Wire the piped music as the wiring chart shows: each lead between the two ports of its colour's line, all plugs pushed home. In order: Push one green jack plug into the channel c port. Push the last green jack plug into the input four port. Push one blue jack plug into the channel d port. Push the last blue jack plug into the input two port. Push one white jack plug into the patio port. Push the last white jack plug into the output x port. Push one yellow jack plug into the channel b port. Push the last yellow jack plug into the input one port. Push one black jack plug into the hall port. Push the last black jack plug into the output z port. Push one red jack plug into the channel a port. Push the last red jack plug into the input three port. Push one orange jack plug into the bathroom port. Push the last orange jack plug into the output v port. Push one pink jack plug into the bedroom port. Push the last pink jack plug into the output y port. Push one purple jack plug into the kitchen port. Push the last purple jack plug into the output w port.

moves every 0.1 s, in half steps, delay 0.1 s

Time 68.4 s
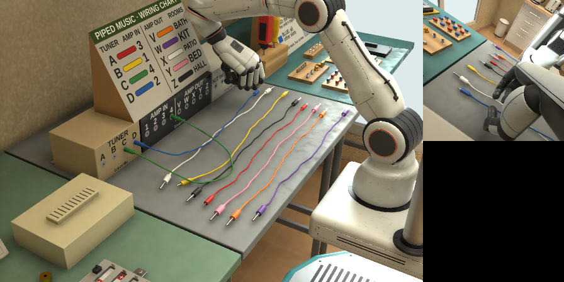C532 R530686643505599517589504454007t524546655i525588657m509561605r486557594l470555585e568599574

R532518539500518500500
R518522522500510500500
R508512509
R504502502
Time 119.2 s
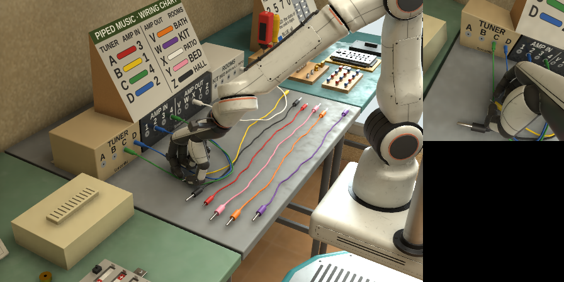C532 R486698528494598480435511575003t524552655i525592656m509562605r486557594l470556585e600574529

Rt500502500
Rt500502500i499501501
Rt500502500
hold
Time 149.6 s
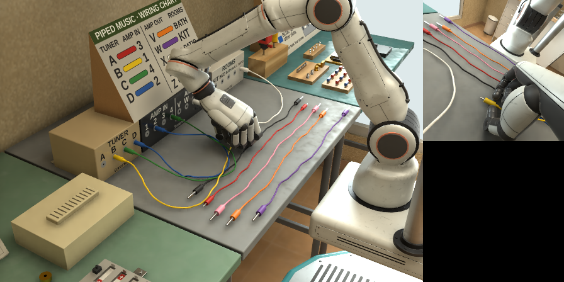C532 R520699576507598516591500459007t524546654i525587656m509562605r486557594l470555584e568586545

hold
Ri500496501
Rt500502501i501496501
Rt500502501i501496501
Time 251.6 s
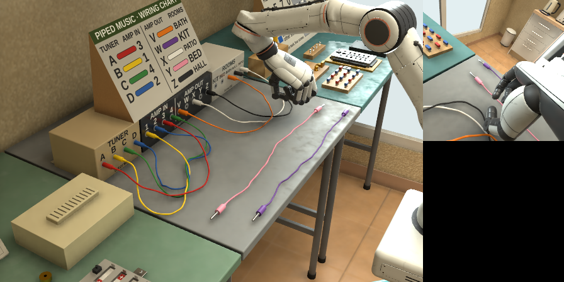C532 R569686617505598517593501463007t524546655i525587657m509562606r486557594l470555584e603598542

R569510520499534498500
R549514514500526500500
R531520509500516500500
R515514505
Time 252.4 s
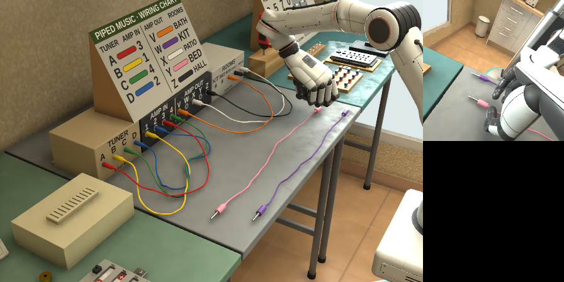C532 R583690621510599514581500441007t524546655i525587657m509561606r486557594l470555584e606600548

R515528505502504499500
R516534507500504500500
R510530505
R506524501501502502500
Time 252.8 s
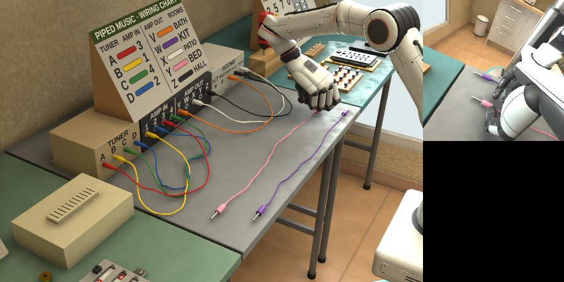C532 R585695622511598514579500439007t524546655i525587657m509561606r486557594l470555584e606601550

R503518498
R501508497
hold
hold
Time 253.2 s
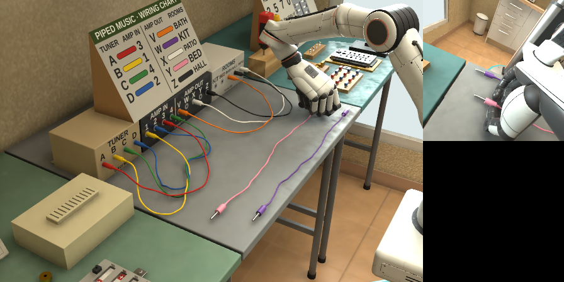C532 R586699623510598514579501439007t524546655i525587656m509561606r486557594l470555584e606602551

Rt500502500i500497500
Rt500504500i500495500
Rt500504500
Rt500503500i500496500
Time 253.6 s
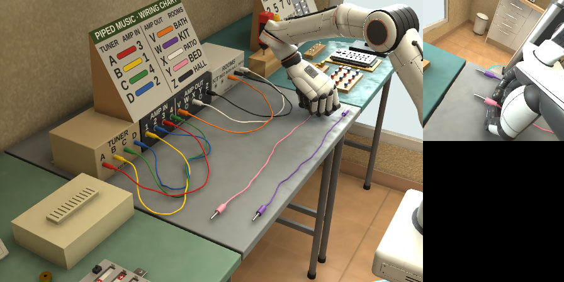C532 R586699623510598514579501439002t524549654i526583656m509561606r486557594l470555584e606602551

Rt500498501i500499501
Rt500500499i500498499m500500499r500500499
R502502499t501503498i501496498m500500496r500500496l500501497
R502502499t501506497i501494497m500499495l501500496
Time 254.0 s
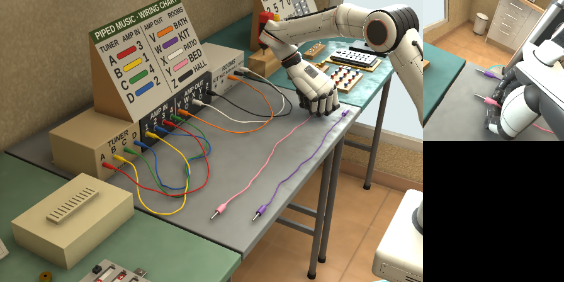C532 R586699623510598514579500439001t524549654i526582656m509561605r486557593l470555584e606602551

Ri501495498m500500495r500500496l501501496
Rt501506498i501495498m500500495r500500496l501501496
Rm500500495r500500496
Rt500506499m500500496r499501496l500501497
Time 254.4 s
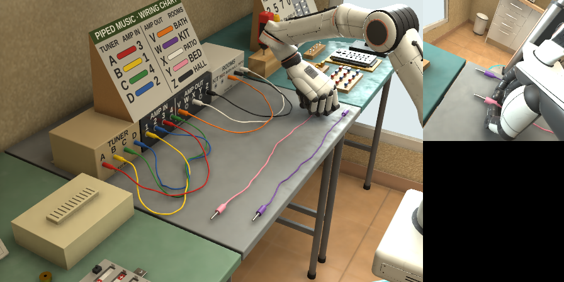C532 R586699623510598514579500439000t525550653i526580655m509561599r486557588l470557579e606602551

Rm500500496r499501496l500501497
R502496499t501507498i501493498m500500496r500501496l500501497
R498482497500498500500t501510496i501490496m500501496r500501497l500501497
R491464494500494500500t501511495r500502497
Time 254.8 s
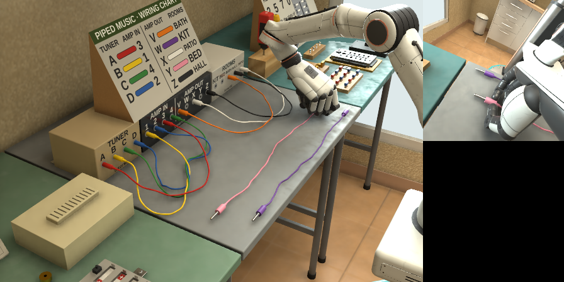C532 R586699623510598514579500439000t525551654i526581656m509561593r486558583l470558575e606602551

R477454498499478498500t501508497i502492496m500502498l500501498
R464460503498462497500t501507498i501493497m500502498r499502498
R453472508499450494500t501508497i501492496r499502499
R448478511499442494500t501510496i501491496
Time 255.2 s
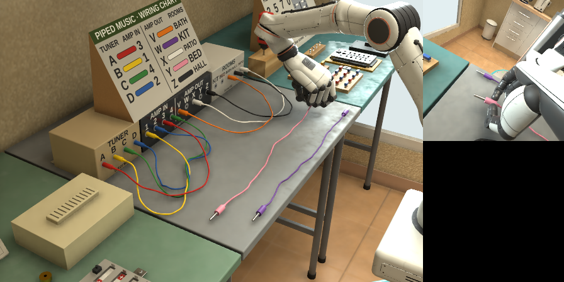C532 R581691623509599514588499452000t524551654i526580656m509564589r486560580l469559572e605600547

R447480514500440493500t501511495i502490495
R447482514501440494500t501512495i502488494
R447486514501440494500t502512495
R447486514503440493500
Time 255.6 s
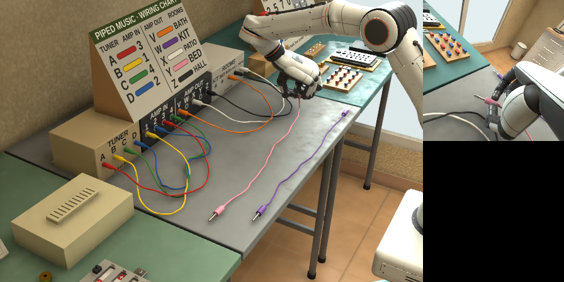C532 R570687626506598516600494494000t524552654i526580656m509564589r486561580l469559572e601598541

R447488514504440495500
R446488515504440495500
R449486516505440497500
R449486513505440497500
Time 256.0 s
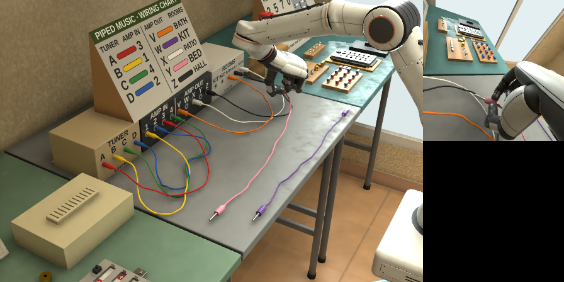C532 R558685630503598519592490538000t524552654i526580656m509564589r486561580l469559572e601594535

R454484513503444498500
R456486513504450500500
R461488513504458500500
R466492510504464500500
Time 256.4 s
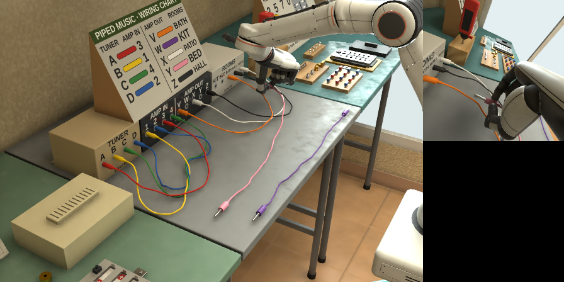C532 R547683633498598521568486572000t524552654i526580656m509564589r486561580l469559572e604589530

R470500512504474502500
R474506511504484502500
R485506507501492502500
Rt501510496i502490495r500501499
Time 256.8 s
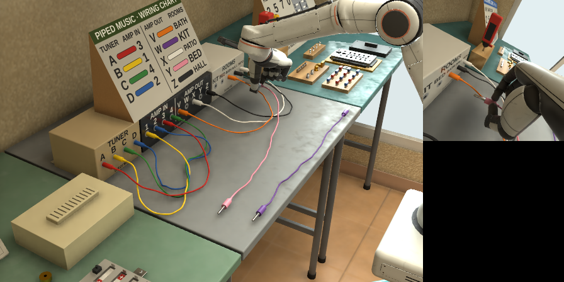C532 R539683636494597522552484584000t525552654i526580656m509564589r486561580l469559572e605589530

R503496501501500502500t501511495i502489494
Rt501507497i501492496
R498500501t501504498i501495497
R483508511501500502500
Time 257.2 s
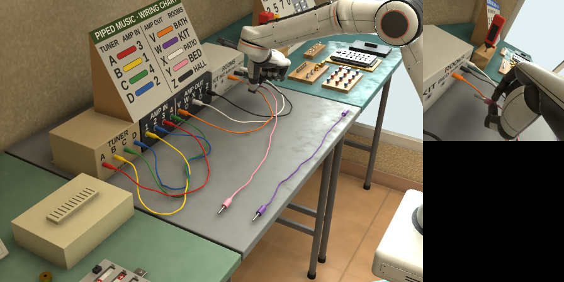C532 R539683636493597522552484584000t524552654i526580656m509564589r486561579l469559572e605589530

R464514522501502502500t501505498
R453520530501504502500
R449518532t501507497i501493497
R456510528502502503500t501508497i501492496
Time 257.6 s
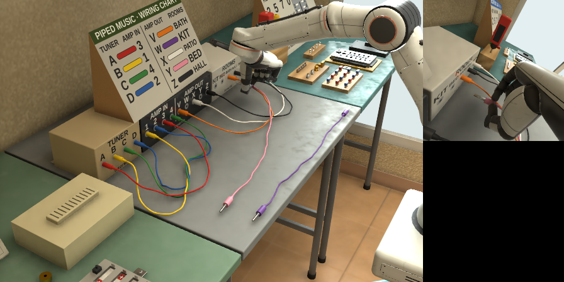C532 R531687641493597522553485583000t525552654i526580656m509564589r486561579l469559572e597597536

R464502522t501509496i502491495
R475498516t501510496i502490495
R483498511t501511495i502489494
R488496507t501512495i502488494
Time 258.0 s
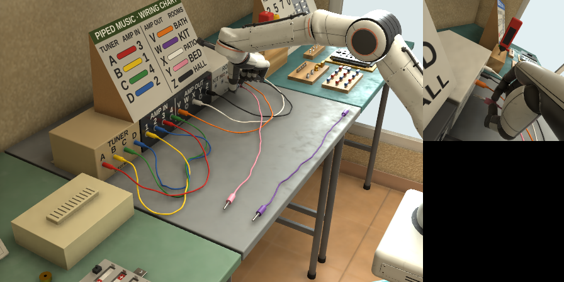C532 R523688646492597523554485583000t525552654i526580656m509564589r486561579l469559572e592603539

R490498506t501508497i502492496
Rt501505498i501495497
hold
hold
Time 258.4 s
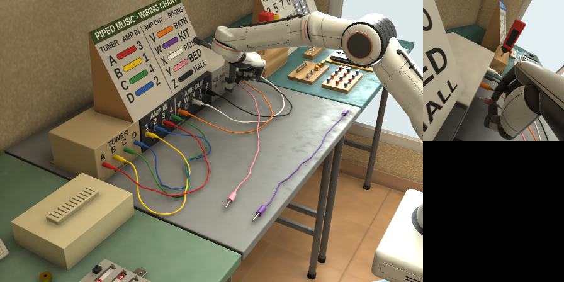C532 R521688647492597523554485583000t525552654i526580656m509564589r486561579l469559572e591605540

hold
hold
R497498502t501508497i502492496m500500501r500500501l500500501
R492496505t501510496i502490495
R490496506i502489495
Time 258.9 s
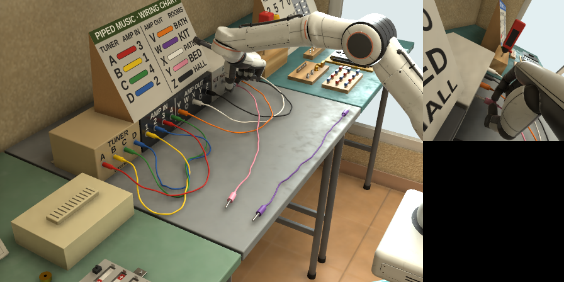C532 R521688647492597523554485583000t525552654i526580656m509564589r486561580l469559572e591605540

R492496505t501510495r500500499l501500500
R493496504i502489494m500500499
R492498503t502513494i502487493
Rt503515493i503485491
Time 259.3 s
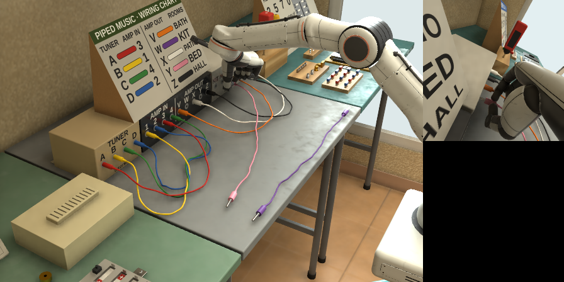C532 R519687649492597523554485583000t524552654i526580657m509564589r486561580l469560572e589607541

Rt504517492i504483490
R500498500t504519490i504481488
Rt503521489i500478486
Rt502517491i497479485
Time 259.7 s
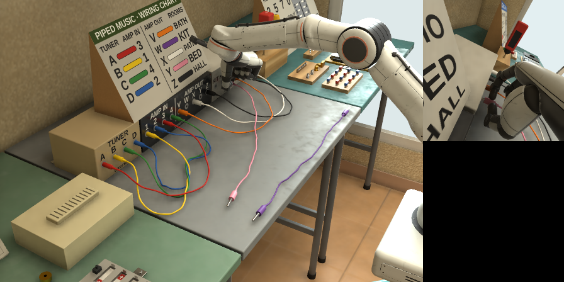C532 R518687649492597523554485583000t524553655i529579657m509564589r486561580l469560572e589608541

Rt503506497i504494497
Rt502499500i505501501
R502496496t501498500i502502501
Rt501498500i502503500
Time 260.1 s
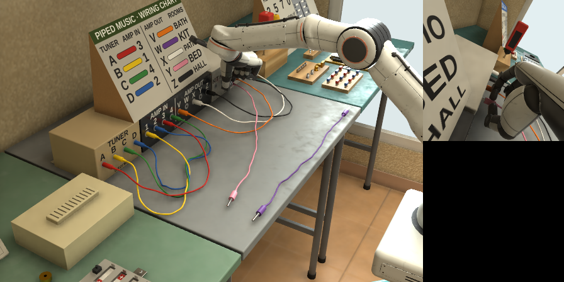C532 R519687649492597523554485583000t525552655i532580658m509564589r486561580l469560572e589608541

R505500497t500497500
R507500496t500497500i499504500m500499505r500498503l501498503
R511498495t499498500i496503500m500498510r500496505l501497504
R515496493i495502499m500497511r500498508l501497508
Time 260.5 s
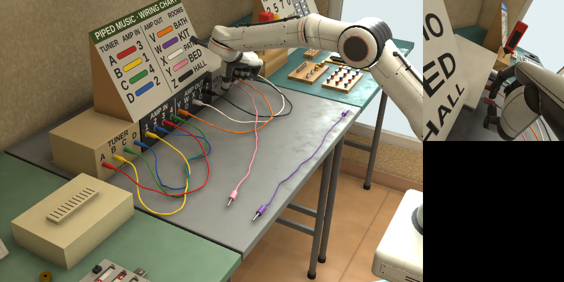C532 R519687648492597523554485583004t525548655i532584658m509563592r486559582l469558574e590606540

R515498493497498502500t499500500i495500499m500500508r500499505
R515498493490498504500t499504500i496496499m500500507r500500508l501499507
R514500496481498507500t500506500i498495500
R512500497479496511500t500505500i500495500l500500503
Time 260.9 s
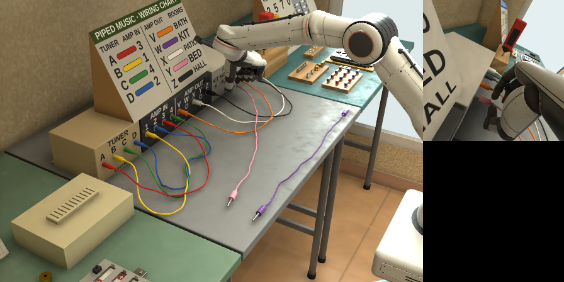C532 R522688647490598519554490584001t524550655i526583657m509562604r486557591l470555583e593603540

R508498497484496508500t500504500i500495500
Rt500503500i501495500
Rt500503500i500495500
R502498499t500504500i501495500
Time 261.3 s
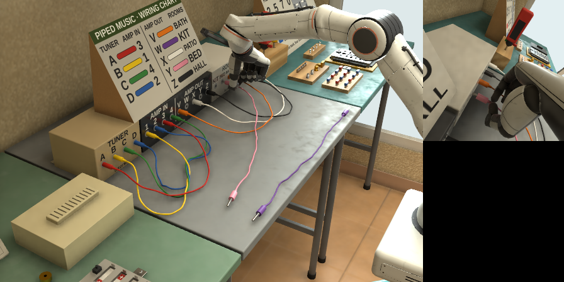C532 R523688646485598509552500585000t524555655i527577657m509561605r486558593l470555585e595603541

R501496502t500504500i501495499
R498494501t500505499i500500499
R495496503t500502498i500497498
R490496506t501505497i501494497m500500498r500500498l501500498
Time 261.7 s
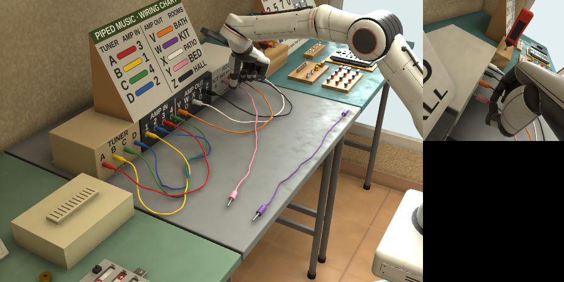C532 R523687646485598509552500585000t523557656i527576658m509562605r486558593l470555585e594603542

R488496507m500500496r500500496l501500496
R487494506i501494497m500500495r500500496
R484496508t503507496i501493496m500500495r500500496l501501496
R481496512t503508496i501492496m500500495r500500496l501501496
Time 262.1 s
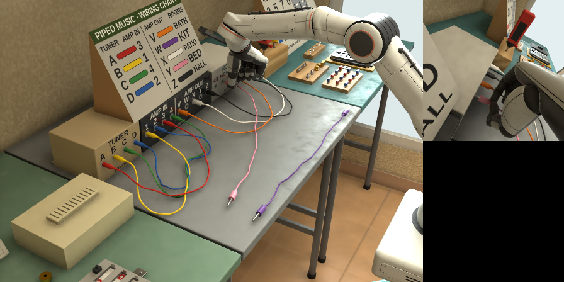C532 R521687647486599509553500585000t522556656i527575658m509562601r486557590l470555581e593605543

R481496512
R479496511t503509496i502491496m500500496r499501496l500501497
R485498507t503510495i502491495m500500496r499501496l500501497
Rm500500496r500501496l500501497
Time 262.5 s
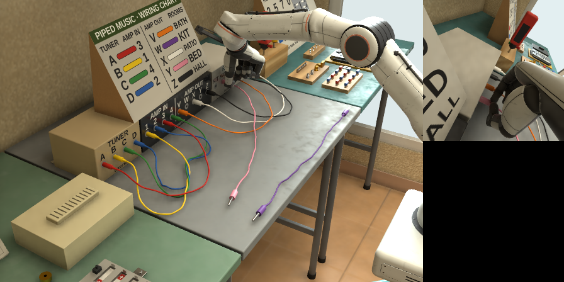C532 R519687649486599509553500585000t522555656i526575658m510562595r486558584l470557576e591608544

Rm500501496r500501497l500501497
hold
Rt502507496i501493496l500501499
R497496502t501503499i501498499m500500501l500500501
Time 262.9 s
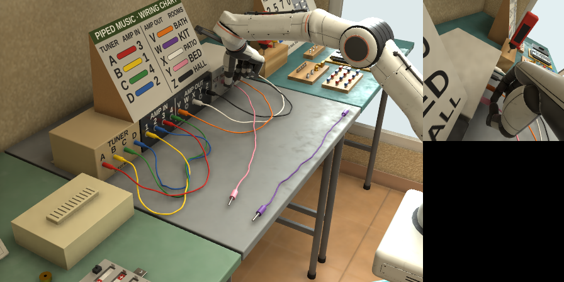C532 R519687649485599509553500585000t522556656i526575658m510563590r486559581l469558573e591608544

R500496500t500499500i500501500m500499502r500500501
R503498498t500498500
R504494495t500497500i500502500
R513478487t500497500i500503500
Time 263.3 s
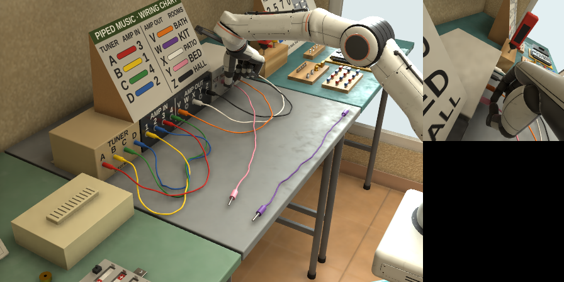C532 R519687649485598509552500585000t522555656i526575657m510562592r486559582l469558574e592607544

R519462474500494500500t500495500i499507500m500500502r500499502l501499502
R517464444500480500500t501492499i498510499m499500507r500497504l500500504
R510480414500468500500t502495499i499508499m499500509r500499508l501498507
R502492390500456500500m499500508r500500507
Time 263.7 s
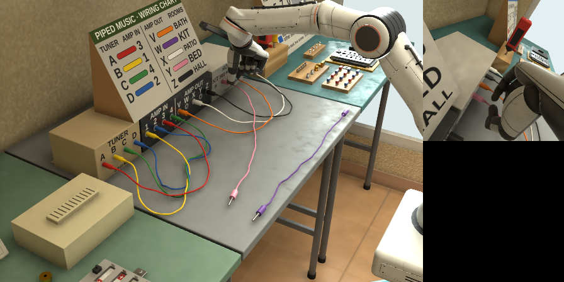C532 R522681640484598508543500590005t523547655i525585657m509562597r486556585l469558577e600594535

R498498381500450500500m500499504l501498504
R497504374499448498500m500500503r500500503l500500503
R497504374499448498500m500501503r500500503l500500502
R495504376497446499500l500500502
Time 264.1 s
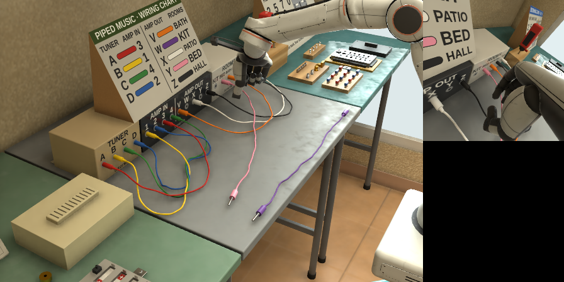C532 R521681614483598503507499600007t524546655i525588657m509561604r486557592l470556583e614581519

R495506378497448499500
R495506378497448499500
R494506377496446500500
R495506378496446500500
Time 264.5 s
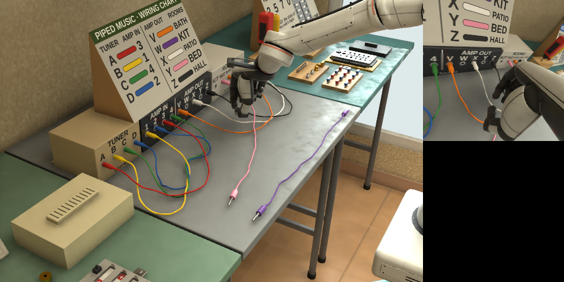C532 R520683587484599496469498595007t524546655i525588657m509562605r486557594l469556585e626575509

R495506378498446501500
R496506380498446501500
R494506377496446500500
R493506379496448500500
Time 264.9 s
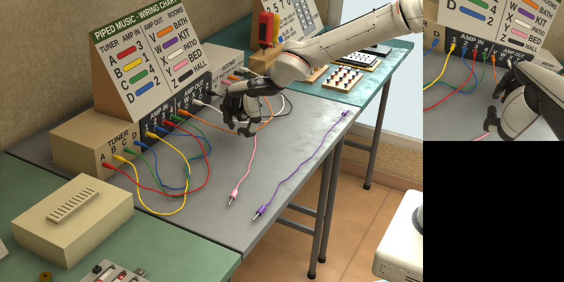C532 R519684564486599492438498579007t524546655i525588657m509562605r486557594l469556585e633574503

R492506382496450500500
R494504388496452500500
R493504398496456500500
R493504410496462500500
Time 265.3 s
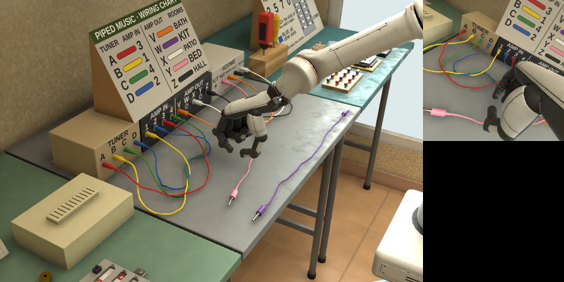C532 R518686536492599487412499547007t524546655i525588657m509562605r486557594l470556585e639573499

R493506422496468500500
R494510442496476500500
R496516463496484500500
R498514482496492500500
